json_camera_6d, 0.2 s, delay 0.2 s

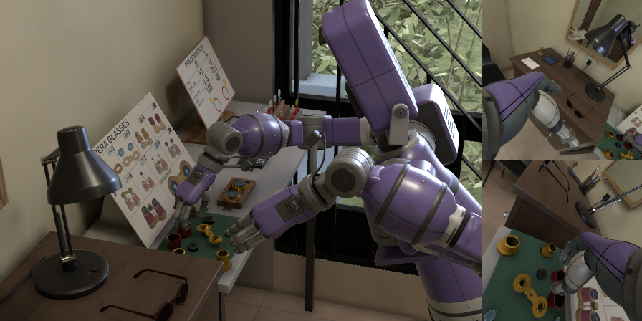R -121 148 1999, -12 80 59, -66 38 -65, 46, tips 15 14 124, 23 75 125, 6 75 125, -10 40 65. L 30 107 1453, -28 27 92, 80 -46 38, 96, tips 15 12 123, 21 -106 124, 4 -106 125, -13 -107 122. Base. Camera 1169, -2 -88 -48
{"right": {"position": [-0.121, 0.148, 1.999], "rotation": [0.739, 0.464, -0.488, -0.663, 0.375, -0.648], "gripper": 0.046, "thumb": [0.015, 0.014, 0.124], "index": [0.023, 0.075, 0.125], "middle": [0.006, 0.075, 0.125], "ring": [-0.010, 0.040, 0.065]}, "left": {"position": [0.030, 0.107, 1.453], "rotation": [-0.527, -0.846, 0.086, 0.801, -0.460, 0.384], "gripper": 0.096, "thumb": [0.015, 0.012, 0.123], "index": [0.021, -0.106, 0.124], "middle": [0.004, -0.106, 0.125], "ring": [-0.013, -0.107, 0.122]}, "base": [0.000, 0.000, 0.000]}

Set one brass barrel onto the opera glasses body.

{"right": {"position": [-0.150, 0.186, 1.944], "rotation": [0.830, 0.263, -0.491, -0.557, 0.406, -0.724], "gripper": 0.039, "thumb": [0.015, 0.018, 0.125], "index": [0.024, 0.076, 0.125], "middle": [0.006, 0.075, 0.125], "ring": [-0.010, 0.040, 0.066]}, "left": {"position": [0.030, 0.108, 1.452], "rotation": [-0.526, -0.846, 0.085, 0.801, -0.460, 0.382], "gripper": 0.096, "thumb": [0.015, 0.012, 0.123], "index": [0.021, -0.106, 0.124], "middle": [0.004, -0.106, 0.125], "ring": [-0.013, -0.107, 0.122]}, "base": [0.000, 0.000, 0.000]}
